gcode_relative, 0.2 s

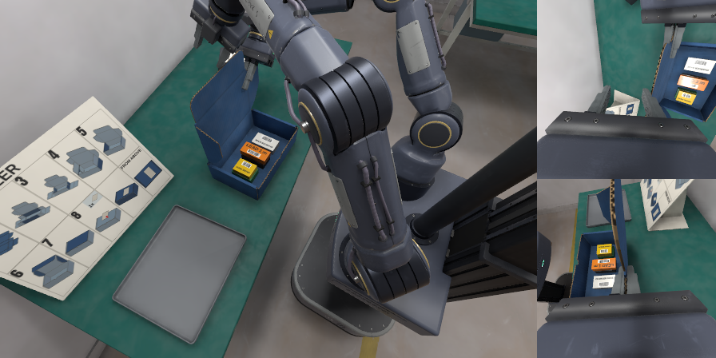R 582 -88 194, -2 77 -64, 100 3 0, 3. L 616 -15 328, 51 1 -86, -86 -3 -51, 56. Base. Camera 201 404 711, 26 -43 -87, -86 -51 -1

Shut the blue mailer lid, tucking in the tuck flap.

T1 G91 G1 X0.0 Y0.0 Z0.0 A0.0 B0.0 C0.0 S0.0
T2 G91 G1 X-12.5 Y-1.7 Z-10.1 A0.4 B2.2 C0.0 S56.3
